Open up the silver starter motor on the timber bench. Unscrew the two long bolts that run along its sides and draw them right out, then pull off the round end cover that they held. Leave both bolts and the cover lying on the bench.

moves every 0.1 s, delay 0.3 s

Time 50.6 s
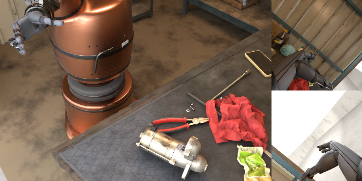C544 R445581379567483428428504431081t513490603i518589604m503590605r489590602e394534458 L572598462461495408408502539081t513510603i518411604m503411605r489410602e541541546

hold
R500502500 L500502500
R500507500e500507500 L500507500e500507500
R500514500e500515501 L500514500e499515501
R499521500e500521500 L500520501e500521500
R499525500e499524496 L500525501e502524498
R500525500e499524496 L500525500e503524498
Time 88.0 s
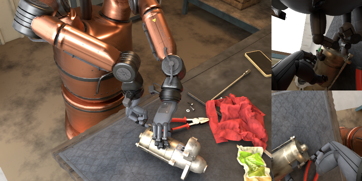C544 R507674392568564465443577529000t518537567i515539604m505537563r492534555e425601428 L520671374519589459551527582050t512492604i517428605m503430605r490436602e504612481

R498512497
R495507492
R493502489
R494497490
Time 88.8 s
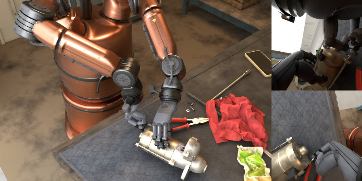C544 R506679391568564465443577529000t518537567i514543605m505537563r492534555e425604427 L520671374519589459551527582050t511492604i517428605m503430605r490436602e504612481

R508496512i500496499
R507505511i500499500
R505512509i500502501
R501514502
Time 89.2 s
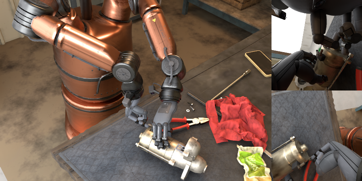C544 R506674392568564465443577529000t518537567i515539604m505537563r492534555e425601428 L520671374519589459551527582050t511492605i517428605m503430605r490436602e504612481

R498512496i500501500
R495507492
R493502489
R494497490
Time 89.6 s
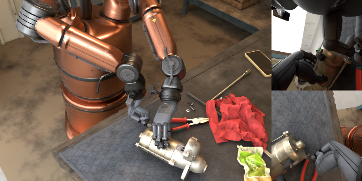C544 R508679395568564465443577529000t518537567i515540605m505537563r492534555e427602428 L520671374519589459551527582050t511492605i517428605m503430605r490436602e504612481

R497493494i500498499
R499487497i500497499
R501484500
R505488507i501494498e500496501
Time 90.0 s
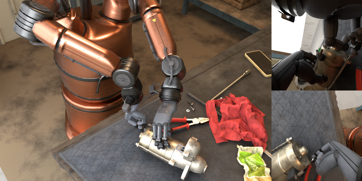C544 R505679391568564465443577529000t518537567i514543605m505537563r492534555e425604427 L520671374519589459551526582050t511492605i517428605m503430605r490436602e504612481

R509496513
R507506511
R505512508i500499500
R501513502
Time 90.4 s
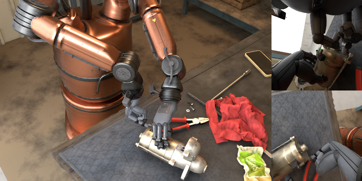C544 R506674392568564465443577529000t518537567i515539604m505537563r492534555e425601428 L520671374519589459551526582050t511492605i517428605m503430605r490436602e504612481

R498512497i500500501
R495508492i500502501
R493502489
R494497490
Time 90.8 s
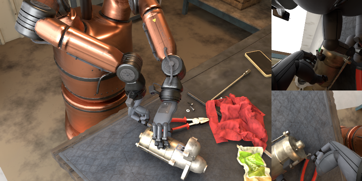C544 R508679395568564465443577529000t518537567i515539604m505537563r492534555e426603428 L520671374519589459551527582050t511492605i517428605m503430605r490436602e504612481

R496492492
R499487497i500498499
R501484501i500496499
R505489507i500497499
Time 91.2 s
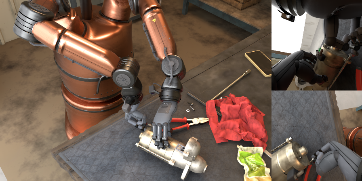C544 R505679391568564465443577529000t518537567i514543605m505537563r492534555e425604427 L520671374519589459551526582050t511492605i517428605m503430605r490436602e504612481

R508495511i500497499
R505500507i500499500
hold
R500500500i500501500
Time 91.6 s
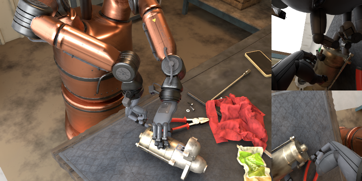C544 R506674392568564465443577529000t518537567i514540605m505537563r492534555e424601428 L520671374519589459551527582050t511492605i517428605m503430605r490436602e504612481

R500500500
R500501500
R502506503i500501501
R504512505
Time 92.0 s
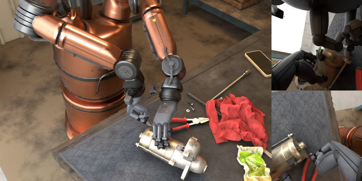C544 R507674394568564465443577529000t518537567i515539604m505537563r492534555e425601428 L520671374519589459551527582050t511492605i517428605m503430605r490436602e504612481

R502514502
R498512497
R494507492
R493502489
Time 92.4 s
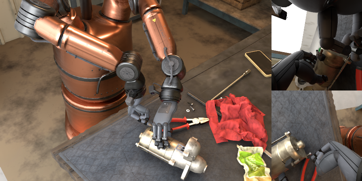C544 R508677395568564465443577529000t518537567i515539604m505537563r492534555e426602428 L520671374519589459551527582050t511492605i517428605m503430605r490436602e504612481

R494497490
R496493493i499500500
R499487497
R501484501
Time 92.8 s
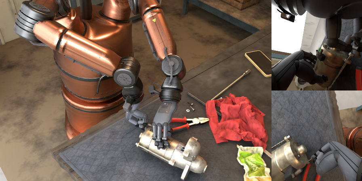C544 R506680392568564465443577529000t518537567i514542605m505537563r492534555e425604427 L520671374519589459551527582050t511492605i517428605m503430605r490436602e504612481

R505488507
R509496513i501495499
R507505511i501497499
R505512508
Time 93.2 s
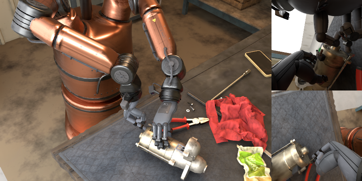C544 R505675391568564465443577529000t518537567i514544606m505537563r492534555e424602428 L520671374519589459551526582050t511492605i517428605m503430605r490436602e504612481

R502514503i500501500
R498512497i499501500
R494507491
R493502489i500501500
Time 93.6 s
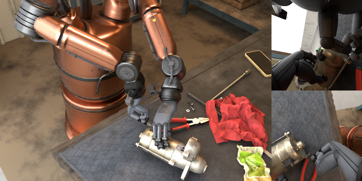C544 R508677395568564465443577529000t518537567i515538604m505537563r492534555e426601428 L520671374519589459551527582050t511492605i517428605m503430605r490436602e504612481

R494497490
R496492491i500501500
R499486496
R502484501
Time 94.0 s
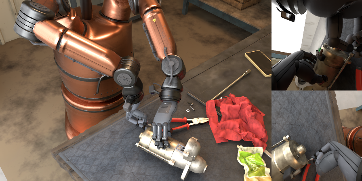C544 R506680392568565465443576529000t518537567i514540605m505537563r492534555e425604427 L520671374519589459551527582050t511492605i517428605m503430605r490436602e504612481

R505489507
R507497511i500501500
R507506511i500501500
R505512508i500501500
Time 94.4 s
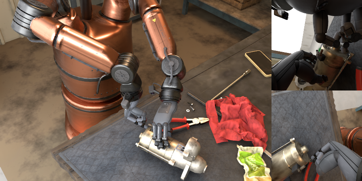C544 R505674391568564465443577529000t518537567i515539604m505537563r492534555e424602428 L520671374519589459551526582050t511492605i517428605m503430605r490436602e504612481

R501513502i499500500
R497512497i499502501
R494508491i500501501
R494502489i500502501
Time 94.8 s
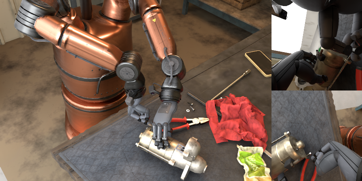C544 R508677395568564465443577529000t518537567i515538604m505537563r492534555e426601428 L520671374519589459551527582050t511492605i517428605m503430605r490436602e504612481

R495496490
R496492493
R499487497
R501485501i500496499
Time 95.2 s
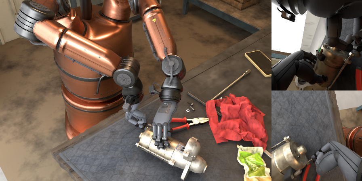C544 R506680392568564465443577529000t518537567i514542605m505537563r492534555e425604427 L520671374519589459551527582050t511492605i517428605m503430605r490436602e504612481

R505489507
R508496512i500496499
R507506511i500499500
R505512508i500501500
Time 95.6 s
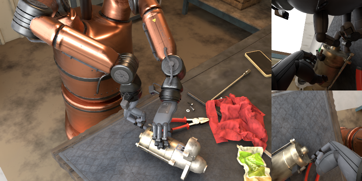C544 R505675391568564465443577529000t518537567i514541605m505537563r492534555e424601428 L520671374519589459551526582050t511492605i517428605m503430605r490436602e504612481

R501514502
R498512497
R495508492
R493502489i500501501
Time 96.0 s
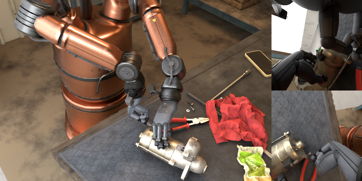C544 R508677395568564465443577529000t518537567i515538604m505537563r492534555e426601428 L520671374519589459551527582050t511492605i517428605m503430605r490436602e504612481

R494496490
R496491492i500501500
R499487496i500498499
R501485500i500495498
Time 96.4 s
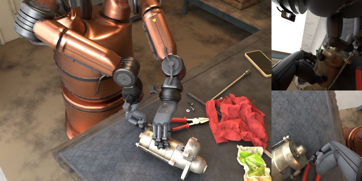C544 R506680392568564465443576529000t518537567i514541605m505537563r492534555e425603427 L520671374519589459551527582050t511492605i517428605m503430605r490436602e504612481

R505489507i500496499e500497501
R508496513i500497499
R506506511
R505511508
